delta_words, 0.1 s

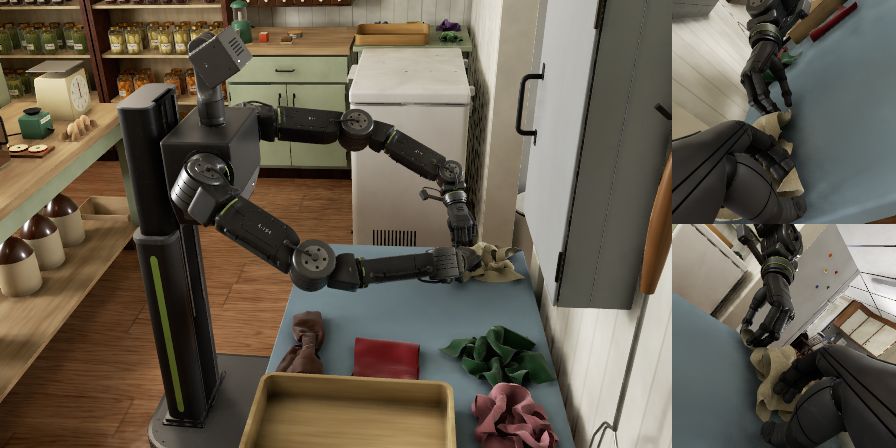R 295 890 1386, 24 91 35, 51 -42 75, 26, tips 13 20 105, 20 59 105, 5 59 105, -9 34 55, -18 33 50. L 302 897 1528, 3 99 -17, -18 17 97, 24, tips 12 -21 104, 20 -58 105, 5 -58 105, -9 -34 55, -18 -33 50. Base. Camera 1675, -1 47 88, 100 3 0

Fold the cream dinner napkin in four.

R right 2 down 4 away 3 close 5t500503500i500498500m500498500r500500500l500500500 L down 3 away 1 close 5t500497500i500502500m500502500r500500500l501500499 B500500500
